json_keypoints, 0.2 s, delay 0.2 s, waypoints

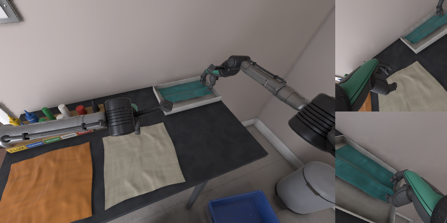R 701 -305 36, 1 7 -100, 98 19 3, 41, tips 14 32 124, 21 88 125, 4 87 125, -10 42 60, -22 40 55. L 447 39 93, 4 -6 -100, -98 -18 -3, 40, tips 15 -32 125, 21 -92 126, 4 -82 126, -10 -40 66, -21 -39 60. Base. Head -9 41. Camera 130 -13 512, 67 -11 -74, -15 -99 2
{"right": {"points": [699.1, -314.2, 155.7, 671.0, -311.2, 35.2, 730.7, -299.6, 36.9], "thumb": [14.2, 31.6, 124.2], "index": [21.0, 88.0, 125.4], "middle": [4.4, 86.8, 125.0], "ring": [-10.2, 41.6, 60.4], "little": [-21.7, 39.9, 54.6]}, "left": {"points": [442.5, 46.8, 213.0, 417.8, 33.8, 92.5, 477.0, 44.7, 94.2], "thumb": [14.7, -31.5, 124.6], "index": [21.4, -91.9, 126.4], "middle": [4.2, -81.7, 125.6], "ring": [-9.7, -40.1, 66.3], "little": [-21.5, -39.2, 59.8]}, "base": [0.0, 0.0, 0.000], "head": [-0.149, 0.721]}

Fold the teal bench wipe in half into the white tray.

{"right": {"points": [700.0, -313.1, 149.4, 671.6, -311.1, 29.0, 731.4, -299.4, 30.5], "thumb": [14.2, 31.5, 124.6], "index": [21.0, 87.8, 125.4], "middle": [4.3, 87.1, 125.2], "ring": [-10.3, 41.8, 60.3], "little": [-21.3, 39.9, 54.5]}, "left": {"points": [396.7, 90.0, 202.6, 374.1, 76.3, 82.0, 431.3, 86.3, 84.1], "thumb": [14.6, -31.4, 124.6], "index": [21.4, -86.1, 126.4], "middle": [4.1, -81.9, 125.8], "ring": [-9.7, -40.1, 66.4], "little": [-21.3, -39.2, 59.8]}, "head": [-0.151, 0.720]}
